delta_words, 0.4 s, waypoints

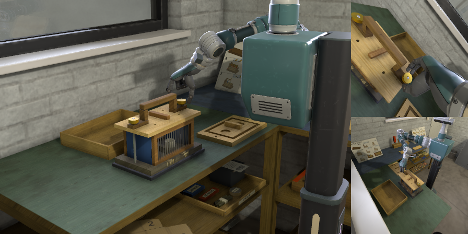R 17 447 1475, 0 100 1, -95 0 32, 38, tips 16 19 124, 24 73 125, 6 73 125, -10 41 59, -22 40 53. Base. Camera 1486, 0 33 94, 100 1 0

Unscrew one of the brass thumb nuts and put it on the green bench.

R left 2 up 1 cw 50 close 1t499500500i499500500m500501500r500501505l500500504 B500500500
